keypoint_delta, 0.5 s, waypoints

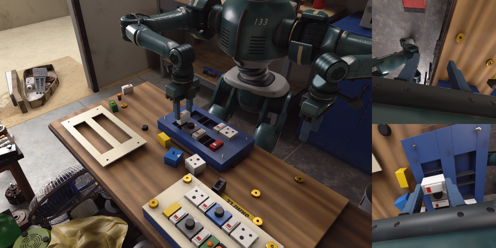R -12 565 795, 0 100 0, 73 0 68, 44. L 363 536 653, 0 100 -1, -73 -1 -68, 56. Base. Camera 672, 0 61 79, 100 0 0

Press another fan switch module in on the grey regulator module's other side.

R500515501507501508493501494 L500500500
